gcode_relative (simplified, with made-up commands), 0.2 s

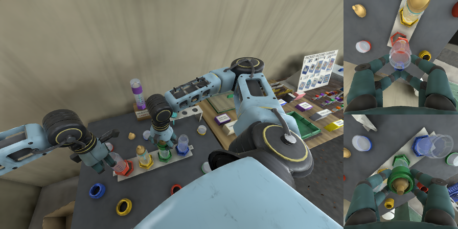R 323 -172 160, 0 0 -100, -86 -51 0, 35, tips 19 -25 130, 19 26 131, -19 26 131, -19 -25 131. L 383 45 189, -1 0 -100, -100 -4 1, 34, tips 19 24 130, 19 -26 131, -19 -6 126, -19 6 126. Base. Camera 113 -50 629, 51 -41 -76, -63 -78 0

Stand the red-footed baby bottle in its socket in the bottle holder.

T1 G91 G1 X0.0 Y0.0 Z0.0 A0.0 B0.0 C0.0 S20.0
T1 M100 (index) 1.0 -0.1 0.0
T1 M100 (middle) 1.0 -0.1 -0.1
T1 M100 (ring) 1.0 0.0 0.0
T2 G91 G1 X4.1 Y1.3 Z-5.6 A0.0 B0.3 C-4.3 S19.2
